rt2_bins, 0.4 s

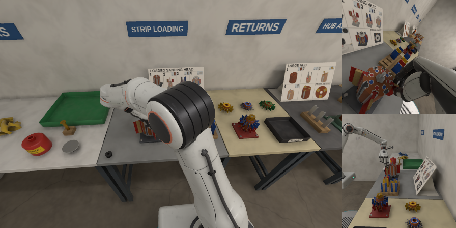R 559 203 159, 2 -7 -100, 17 -98 7, 7, tips 21 52 177, 34 81 179, 9 80 178, -14 61 80, -31 60 72. Base. Camera 23 151 756, 72 -6 -69, -9 -100 0

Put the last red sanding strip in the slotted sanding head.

0 129 124 149 129 128 126 222 129 127 128 128 129 128 128 130 128 128 126 134 128 126 133 128 128 128
